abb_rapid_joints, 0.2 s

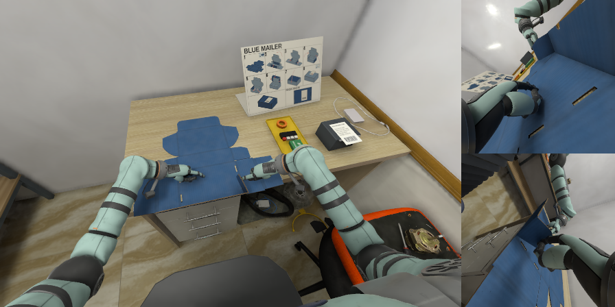R joints 10 26 -7 106 87 -84 -53, 434 -186 43, 38 10 -92, 6 99 14, 0, tips 28 66 80, 24 91 102, 5 34 53. L joints 31 12 -15 71 90 -81 -48, 490 50 -7, 4 -27 -96, -17 95 -27, 0, tips 28 -66 79, 24 -93 102, 5 -33 54. Torso joints 261. Base. Head -12 47. Camera 122 -19 620, 59 -14 -80, -21 -98 2
T_ROB_R: MoveAbsJ [10.0,26.0,-6.6,106.4,87.2,-84.0,-53.2], vmax, fine, tool0;
T_ROB_R: g_MoveTo 0.0;
T_ROB_R: Set_thumb [27.9,65.8,79.5];
T_ROB_R: Set_index [24.2,91.1,102.5];
T_ROB_R: Set_middle [4.8,33.7,53.4];
T_ROB_L: MoveAbsJ [31.0,11.6,-14.8,70.6,89.6,-80.8,-47.5], vmax, fine, tool0;
T_ROB_L: g_MoveTo 0.0;
T_ROB_L: Set_thumb [27.6,-65.5,79.1];
T_ROB_L: Set_index [24.4,-92.6,101.7];
T_ROB_L: Set_middle [4.6,-33.3,53.8];
Set_torso [261.3];
Set_base [0.0,0.0,0.0];
Set_head [-12.0,46.9];

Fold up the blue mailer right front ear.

T_ROB_R: MoveAbsJ [9.0,23.3,-9.0,109.1,82.7,-83.4,-50.7], vmax, fine, tool0;
T_ROB_R: Set_thumb [27.5,66.7,78.6];
T_ROB_R: Set_index [23.6,92.7,101.7];
T_ROB_R: Set_middle [4.8,33.7,53.3];
T_ROB_L: MoveAbsJ [31.2,11.7,-15.6,69.8,87.7,-80.9,-47.5], vmax, fine, tool0;
T_ROB_L: Set_thumb [27.6,-65.7,79.2];
T_ROB_L: Set_index [22.4,-61.6,106.7];
T_ROB_L: Set_middle [4.7,-33.3,53.8];
Set_base [-0.1,0.1,0.0];
